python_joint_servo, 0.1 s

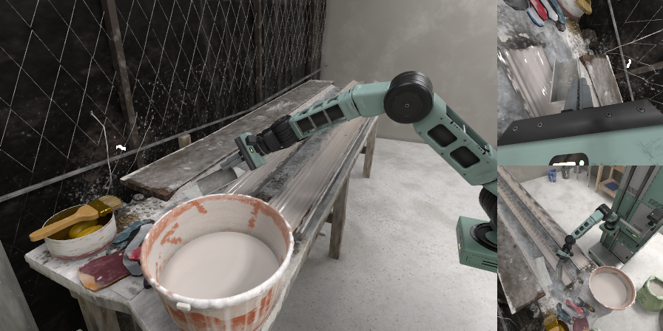R joints -12 42 -14 78 88 25 21, 987 -10 134, 78 35 -52, 60 -17 78, 2. Torso joints 451. Camera 484 782 562, 42 -80 -42, -89 -46 -3
arm.servo_j([-0.206, 0.729, -0.249, 1.367, 1.543, 0.431, 0.375])
arm.gripper.move(0.002)
torso.move(0.451)

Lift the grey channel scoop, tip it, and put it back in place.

arm.servo_j([-0.237, 0.730, -0.247, 1.360, 1.476, 0.476, 0.605])
arm.gripper.move(0.000)
